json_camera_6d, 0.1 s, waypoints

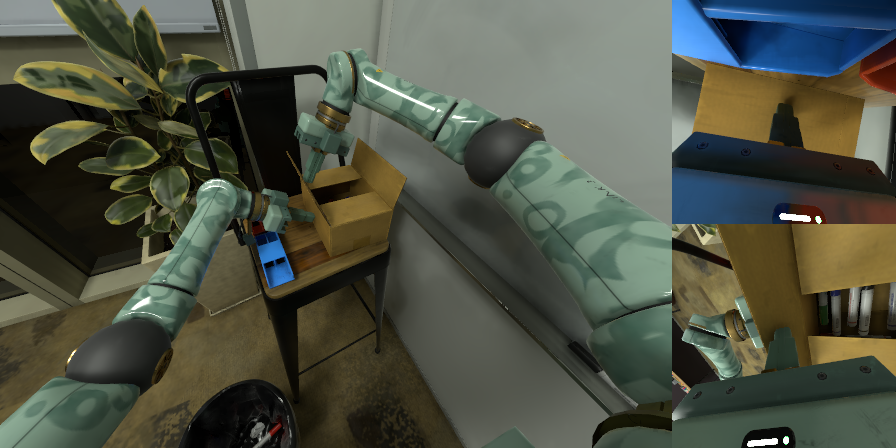R -61 -109 513, -40 77 49, 83 8 55, 0. L -70 -19 587, 80 15 59, -38 -63 68, 0. Base. Head -20 43. Camera 1205, 0 -73 -68
{"right": {"position": [-0.061, -0.109, 0.513], "rotation": [-0.381, -0.631, 0.676, 0.833, 0.083, 0.547], "gripper": 0.000}, "left": {"position": [-0.070, -0.019, 0.587], "rotation": [-0.470, 0.761, 0.446, -0.382, -0.631, 0.675], "gripper": 0.000}, "base": [0.000, 0.000, 0.000], "head": [-0.358, 0.750]}

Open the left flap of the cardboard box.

{"right": {"position": [-0.088, -0.088, 0.518], "rotation": [-0.378, -0.632, 0.676, 0.835, 0.083, 0.544], "gripper": 0.000}, "left": {"position": [-0.071, -0.018, 0.587], "rotation": [-0.478, 0.762, 0.437, -0.381, -0.628, 0.678], "gripper": 0.000}, "base": [0.000, 0.000, 0.000], "head": [-0.349, 0.750]}
